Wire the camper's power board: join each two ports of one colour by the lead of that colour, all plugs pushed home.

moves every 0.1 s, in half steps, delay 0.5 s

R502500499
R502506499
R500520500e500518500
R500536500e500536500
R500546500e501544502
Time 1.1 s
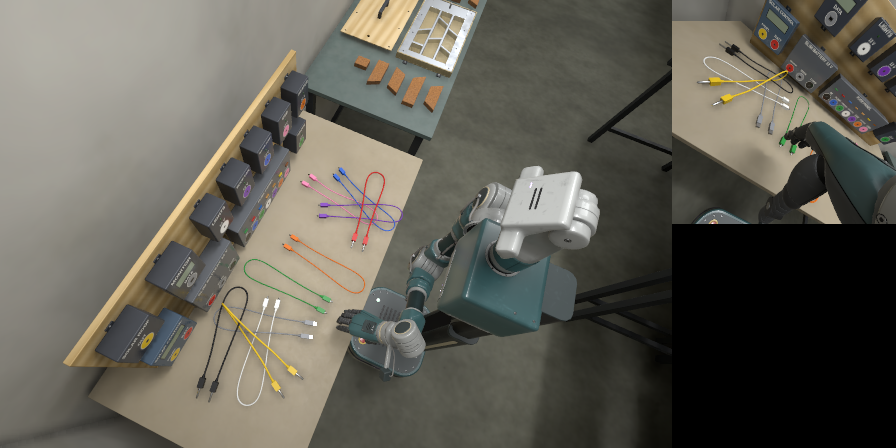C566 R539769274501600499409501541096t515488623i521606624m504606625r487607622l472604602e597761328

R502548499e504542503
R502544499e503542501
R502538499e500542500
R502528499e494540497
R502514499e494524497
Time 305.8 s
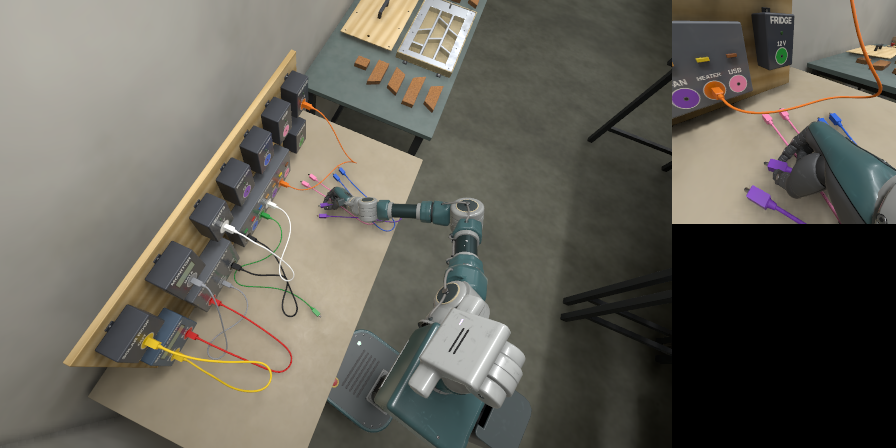C566 R516799398443582492487500599001t515535624i516559625m507544563r490541557l478541552e620727355

R533384499501512502500t503520492i503480492
R534384497500514500500t503524491i504477490
R534384497500514500500t504527489i505474488
R534384497500512503500t505530486i506471485
R534384497500512503500t505532484i506468483
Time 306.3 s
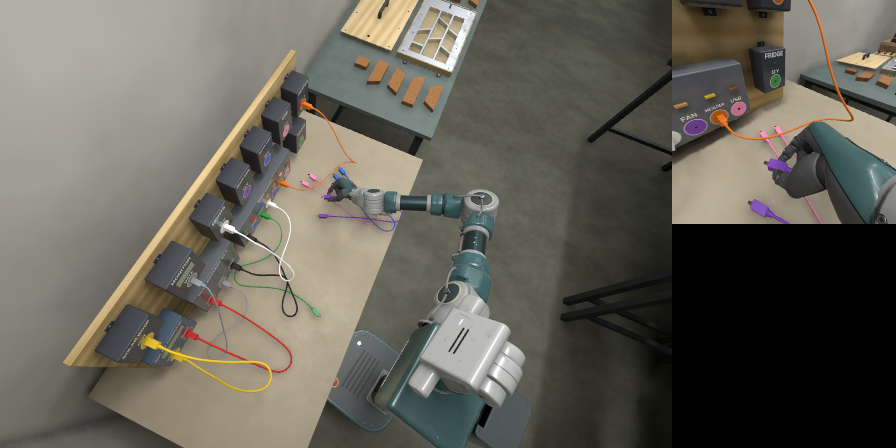C566 R519779399443582495492500600002t515535624i516559625m507545563r490542556l478542551e626715357

R533384499500510503500t505529486i506471485
R531386497500508503500t505530486i506469484
R531386497499506506500t504528487i506471485
R531384497501504507500t503521491i504478490m500500499r500501499e531466472
R531382497502502509500t502514495i502485494l500500499e527474473
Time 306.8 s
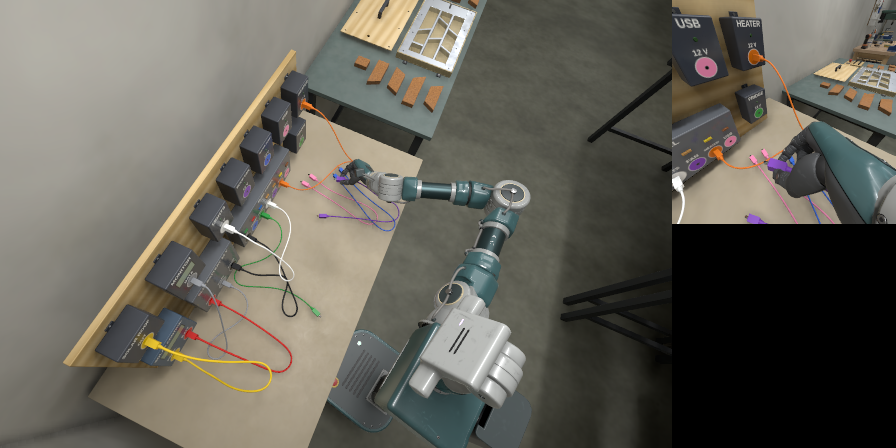C566 R528748399442581503505500600001t516536624i516559625m507545563r490543556l478542551e636697354

R533384499502500509500i502485494r500501500
R531386497502500509500
R530384498501500510500m500500501l501500501
R530384498501500510500t503517494i503483493
R529384497502500509500t503520493i503480492e492510509
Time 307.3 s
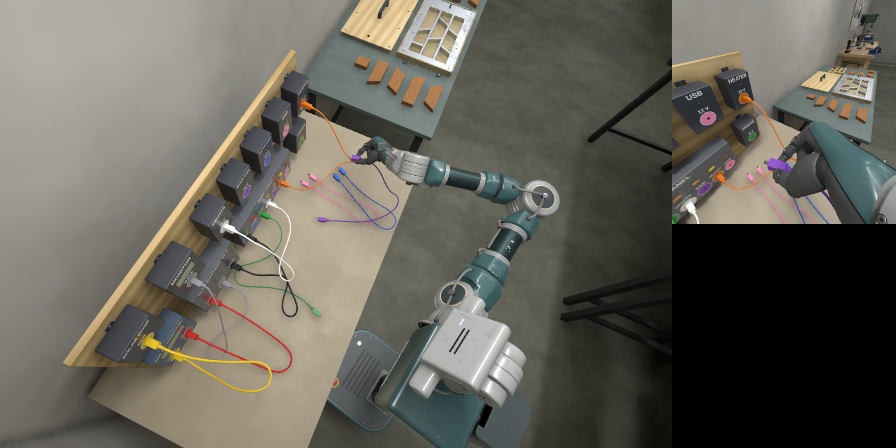C566 R536720400439579507512500599001t516536624i516559625m507545563r490543556l478542551e643685347

R525390495502500509500t504523491i504477490r500499500e478520524
R519398495501502510500t504527489i505474488e477508522
R517404496502504512500t504530486i506471485e494472499
R518396493503504513500t504532484i506468483e506434476
R518380487504504515500e507422468
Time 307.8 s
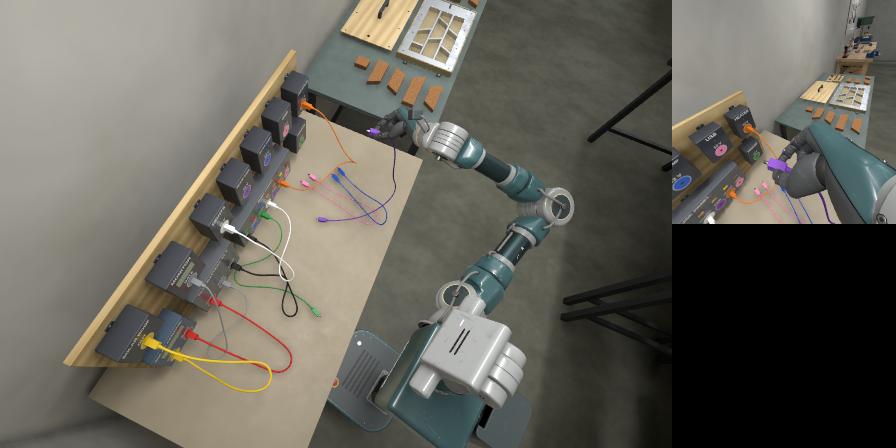C566 R546685400432573509513500599001t516535624i516559625m507545562r490544556l478542551e648681343

R516378484503504516500i506468483
R514382488503506516500
R514388491503506516500
R511394491503506516500
R511412491503506513500
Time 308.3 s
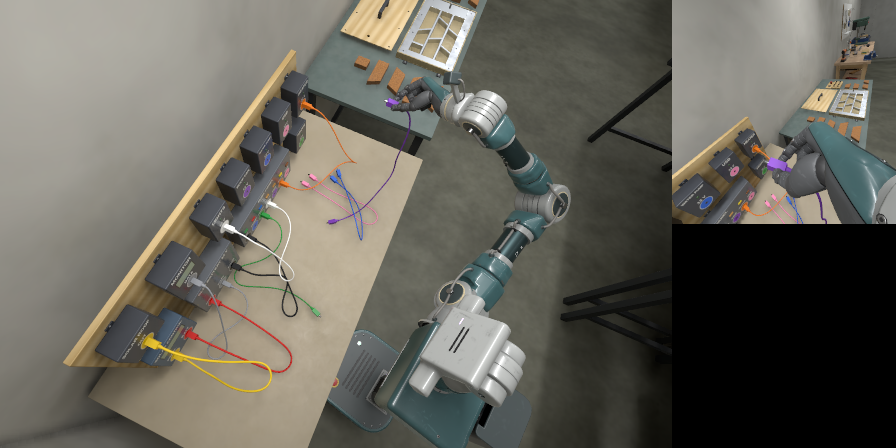C566 R551657400426566511515500599001t516536624i516558625m507545562r490543556l478542551e645676343

R509432492503504510500
R506454495
R502474496501502504500
R500488497
hold
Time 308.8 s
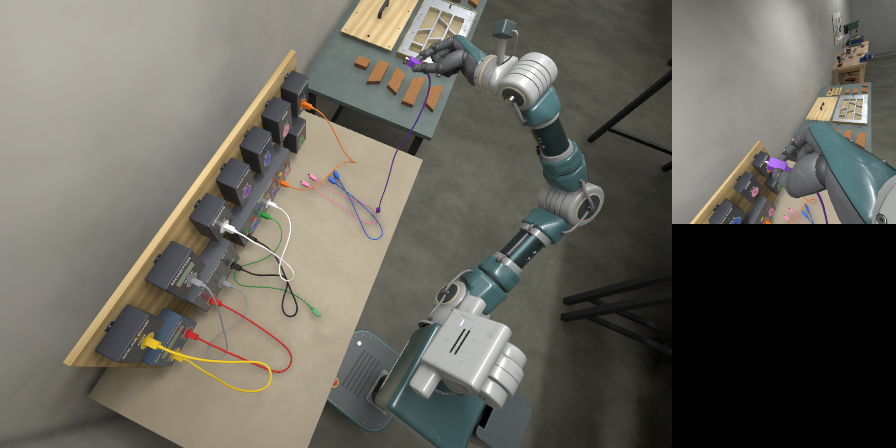C566 R555628398419556516519500598000t516536624i516559625m507545563r490543556l478542551e643655334

hold
hold
R501498494
hold
R501498492
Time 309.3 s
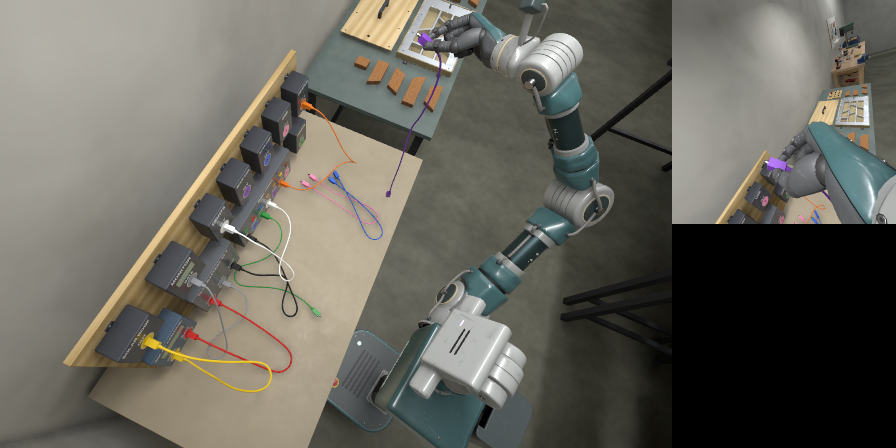C566 R556614398415550519522500597000t516536624i516559625m507545563r490543556l478542551e641649331

hold
Rt504528487i506470485
Rt503520492i504477490m500500499r499501499l500500499
Rt502513495i503485494
hold
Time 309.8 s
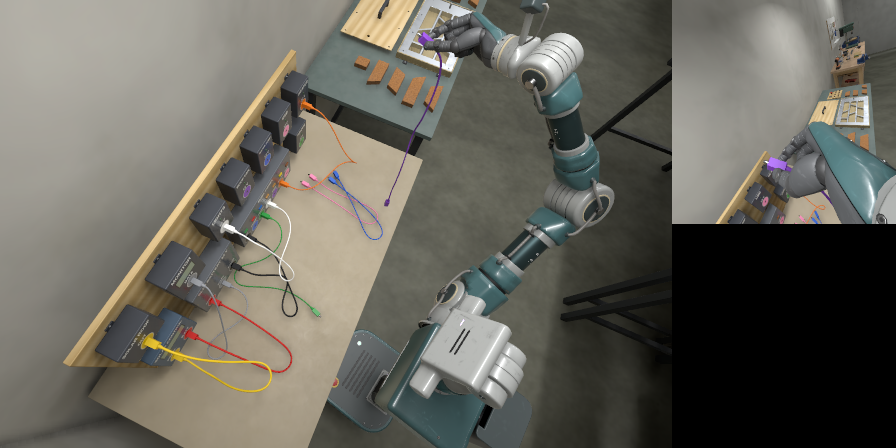C566 R556614398415550519522500597000t516536624i516559625m507545563r490543556l478542551e641649331

Ri503485494
Rm500500501l500500501
hold
hold
hold
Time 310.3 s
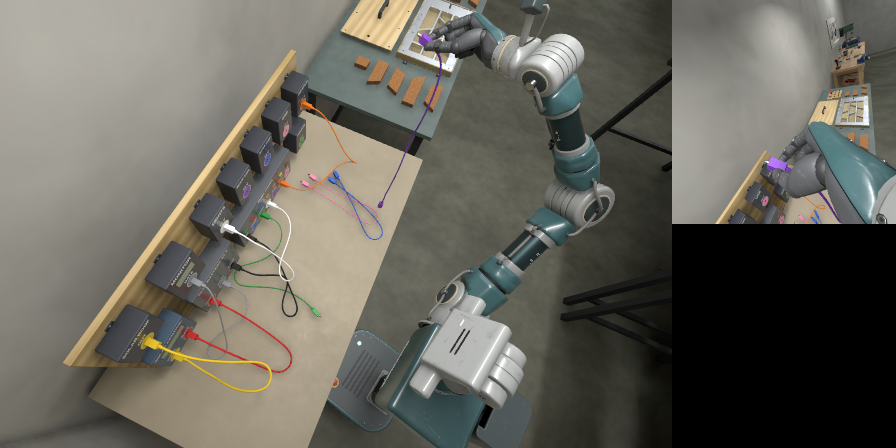C566 R556614397415550519522500597001t516536624i516559625m507545562r490543555l478542550e641649331

hold
hold
hold
hold
hold
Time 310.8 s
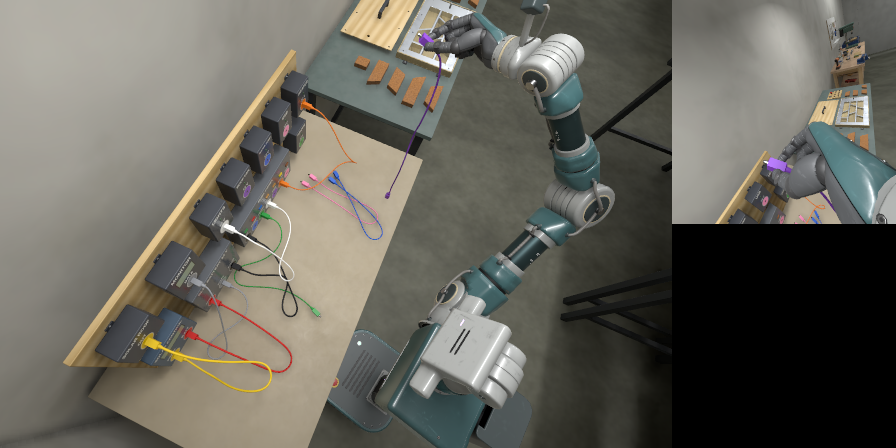C566 R556614397415550519522500597002t516535624i517559625m507545562r489544555l477542551e641649331

hold
hold
hold
hold
hold
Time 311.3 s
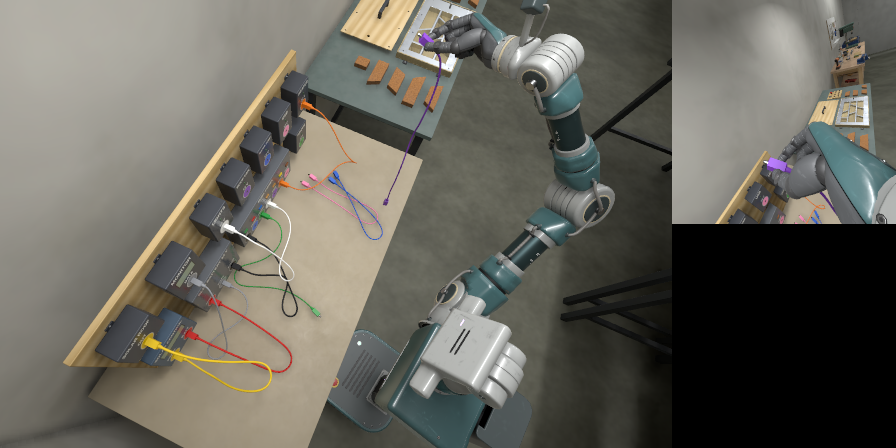C566 R556614397415550519522500597002t516535624i517559625m507545563r489544555l477542551e641649331

hold
hold
hold
hold
hold
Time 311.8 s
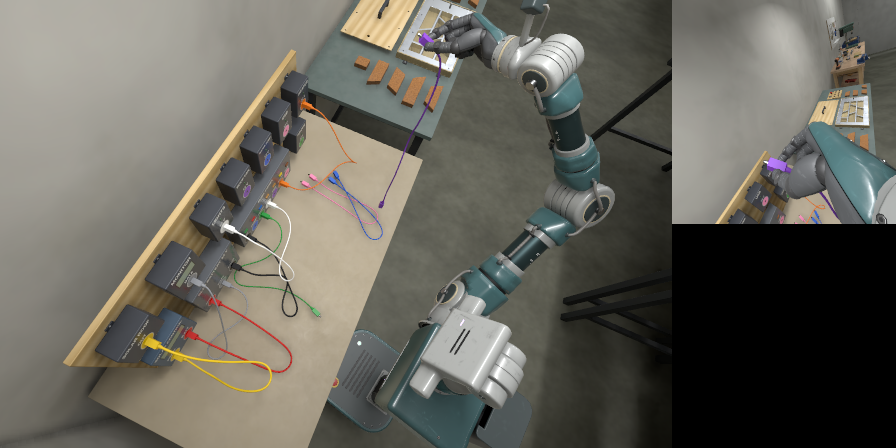C566 R556614397415550519522500597002t516535624i517559625m507545563r489544555l477542551e641649331

hold
hold
hold
hold
hold
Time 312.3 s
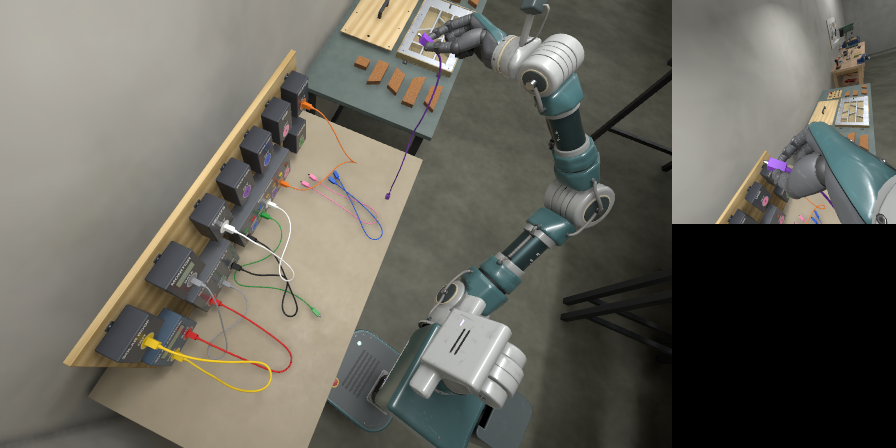C566 R556614397415550519522500597002t516535624i517559625m507545563r489544555l477542551e641649331

hold
hold
hold
hold
hold
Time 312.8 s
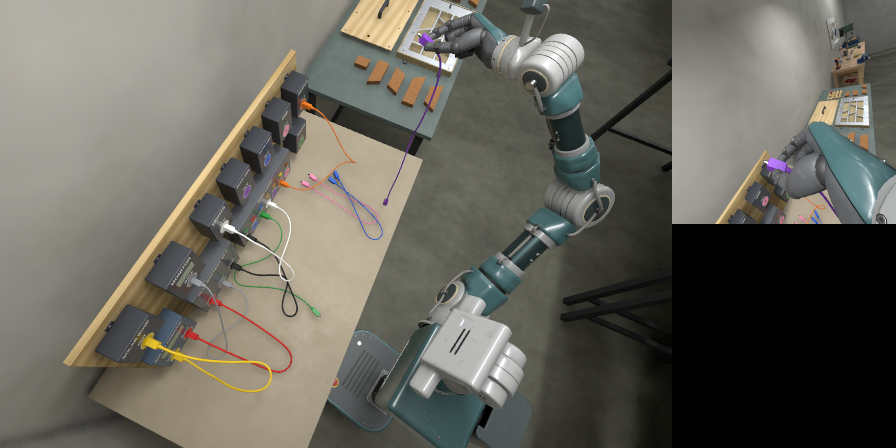C566 R556614397415550519522500597002t516535624i517559625m507545563r489544555l477542551e641649331

hold
hold
hold
hold
hold
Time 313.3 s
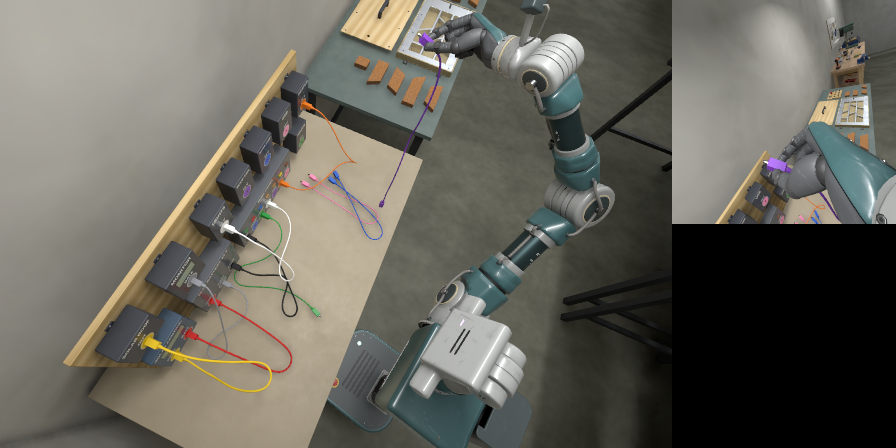C566 R556614397415550519522500597002t516535624i517559625m507545563r489544555l477542551e641649331

hold
hold
hold
hold
hold
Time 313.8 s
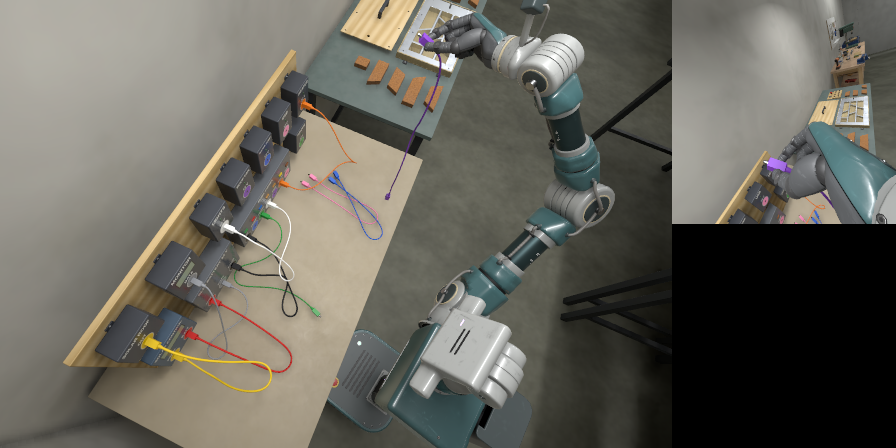C566 R556614397415550519522500597002t516535624i517559625m507545563r489544555l477542551e641649331

hold
hold
hold
hold
hold
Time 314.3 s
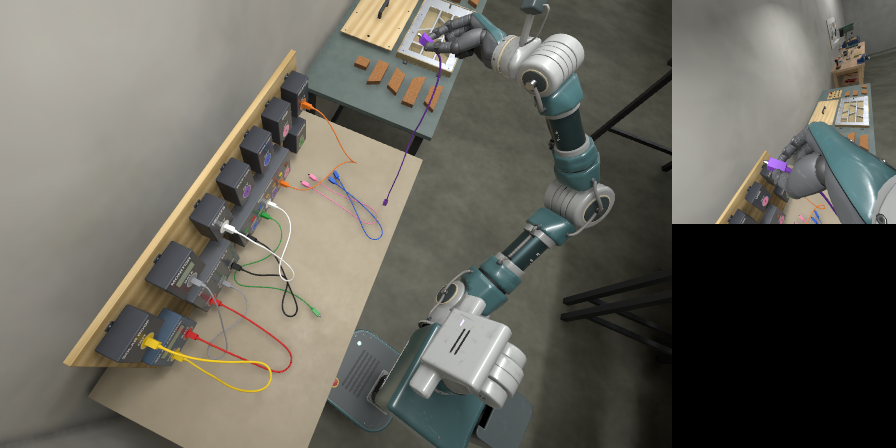C566 R556614397415550519522500597002t516535624i517559625m507545563r489544555l477542551e641649331

hold
hold
hold
hold
hold
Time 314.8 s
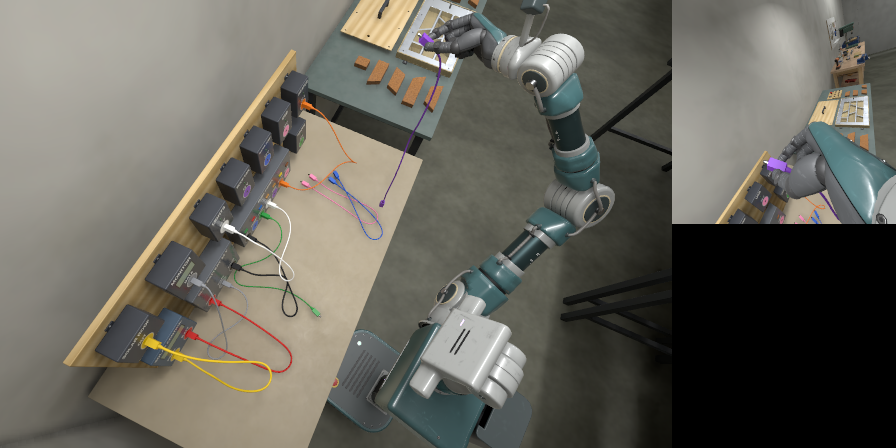C566 R556614397415550519522500597002t516535624i517559625m507545563r489544555l477542551e641649331

hold
hold
hold
hold
hold
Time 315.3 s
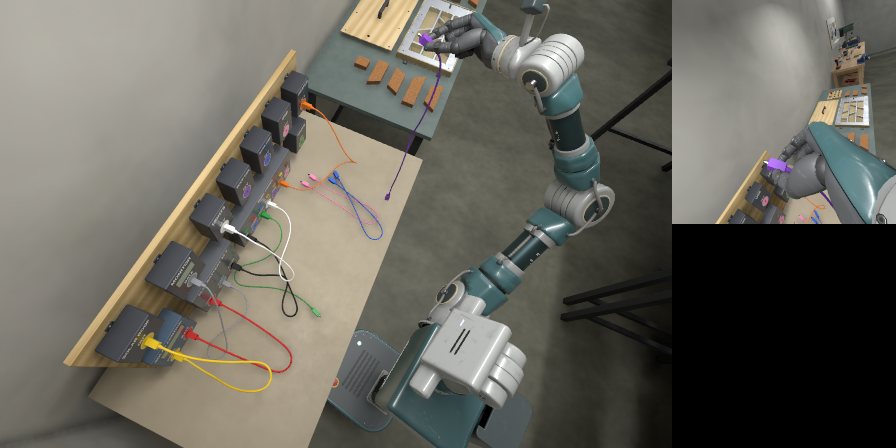C566 R556614397415550519522500597002t516535624i517559625m507545563r489544555l477542551e641649331

hold
hold
hold
hold
hold
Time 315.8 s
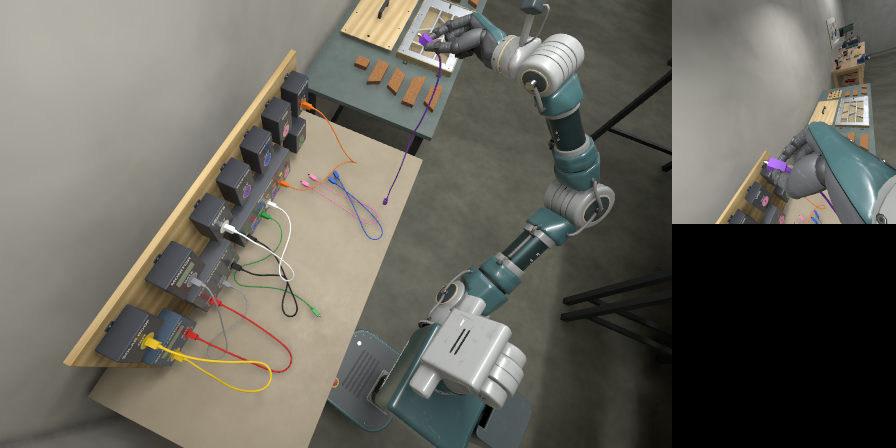C566 R556614397415550519522500597002t516535624i517559625m507545563r489544555l477542551e641649331

hold
Rt503514496i502484494
hold
hold
hold
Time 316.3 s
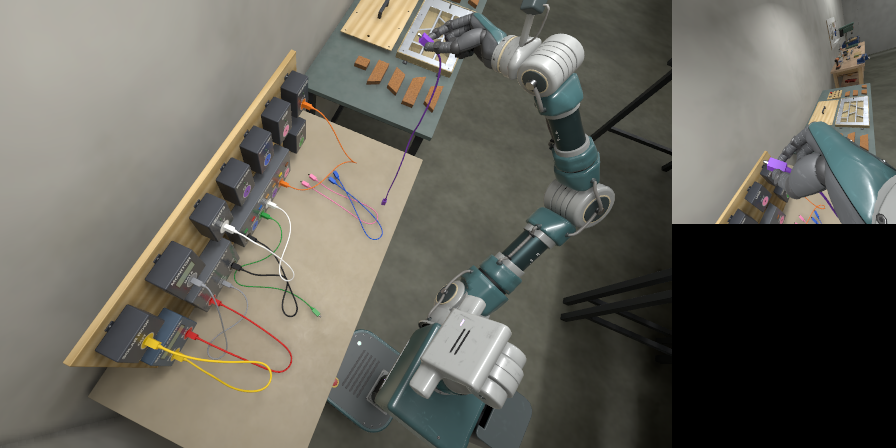C566 R556614397415550519522500597002t516535624i517559625m507545563r489544555l477542551e641649331

hold
hold
hold
hold
hold
